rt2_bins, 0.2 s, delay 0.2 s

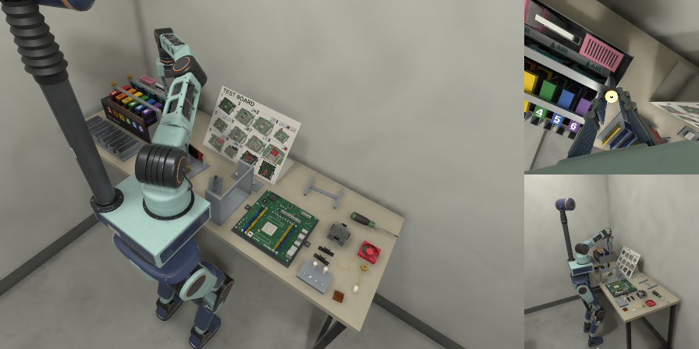R 511 484 186, 0 0 -100, 69 -72 0, 25. Base. Camera -312 -476 1009, 61 31 -73, 56 -83 11

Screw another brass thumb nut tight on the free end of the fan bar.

0 128 128 128 128 128 113 225 128 128 128
